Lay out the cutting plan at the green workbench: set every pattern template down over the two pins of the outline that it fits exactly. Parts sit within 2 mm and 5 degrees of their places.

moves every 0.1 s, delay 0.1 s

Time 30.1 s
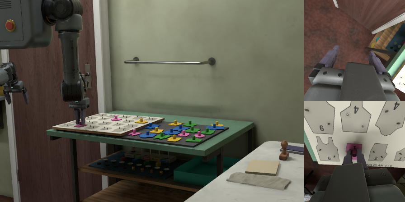C510 R405623806500600500595499470026e415567716 L311602858505591542599500487094e299567747

hold
hold
R502496499
R504488497
R516484490500502500500
R533485480500504500500
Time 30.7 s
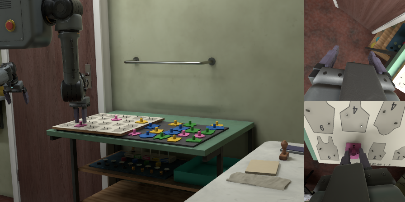C510 R406621805500600500595500470030e415567715 L311602858505591542599500487094e299567747

R547489471500504500500
R554495467500505500500
R556499466500506500500
R556500466500506500500
R556500466500505500500
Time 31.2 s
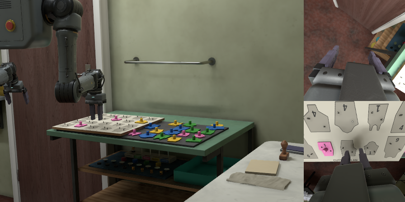C510 R431616791500600500592500462030e411566702 L311602858505591542599500487094e299567747

R557501465500505499500
R557501465499506499500
R557501466499506499500
R552503470500505500500
R544508474500505500500
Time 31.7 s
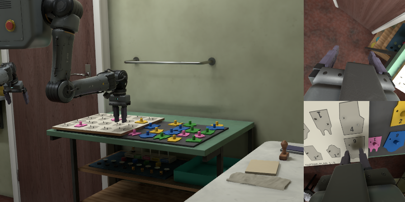C510 R463616772500600500588500452030e404566703 L311602858505591542599500487094e299567747

R531511482
R517513491500502499500
R507510497
R501505499
hold
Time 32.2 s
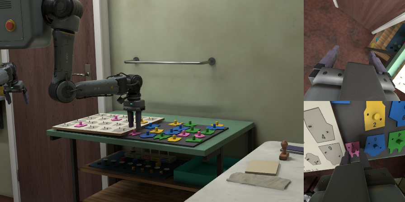C510 R477621764500600500585500448030e405567709 L311602858505591542599500487094e299567747

hold
hold
R500509501
R500516500500500500470
R500513500
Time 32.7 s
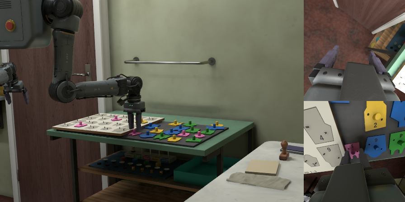C510 R477624764500600500585500448030e405567708 L311602858505591542599500487094e299567747

R500507500
hold
R500501500
hold
hold
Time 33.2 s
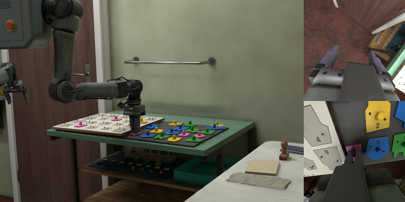C510 R477627764500600500585500448012e405567709 L311602858505591542599500487094e299567747

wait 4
R499501500
hold
hold
hold
R500497499
R501492498
R501486500
R499482505
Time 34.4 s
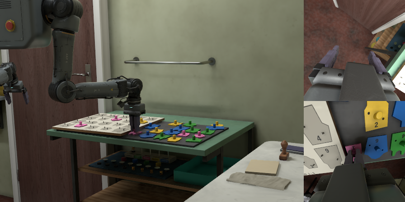C510 R477625763500600500585500448012e405567708 L311602858505591542599500487094e299567747

R491477519
R482475533
R476483545
R472493552
R471499555
